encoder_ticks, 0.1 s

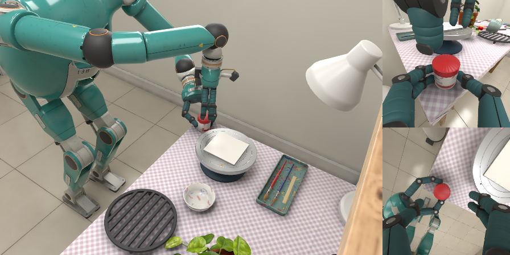R joints 122 26 -76 55 94 -92 114, 606 31 110, 0 0 -100, 52 -85 0, 86, tips 0 -52 146, 12 51 147, -12 51 147. L joints 50 42 -32 113 -156 37 -67, 594 44 25, 72 -60 -35, -64 -77 0, 36, tips 0 26 144, 12 -27 147, -12 -27 147. Torso joints 356. Camera 965 -706 717, -36 66 -65, 84 53 7
3439,2341,1180,2673,3119,1005,3347,86,0,-52,146,12,51,147,-12,51,147,2619,2528,1685,3330,273,2467,1284,36,0,26,144,12,-27,147,-12,-27,147,356

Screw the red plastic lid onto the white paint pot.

3453,2354,1191,2642,3116,980,3207,100,0,-59,145,12,58,146,-12,58,146,2624,2521,1684,3330,268,2475,1285,21,0,0,135,12,-3,138,-12,-4,139,356
